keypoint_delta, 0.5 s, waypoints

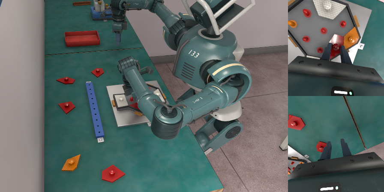R -86 654 1220, 0 100 0, 6 0 100, 30. L 40 719 805, 29 95 9, 31 -1 -95, 28. Base. Camera 762, 5 64 76, 100 -8 0

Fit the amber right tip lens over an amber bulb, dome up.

R500500500500500500500500500 L485465476493503499490503498 B500500500
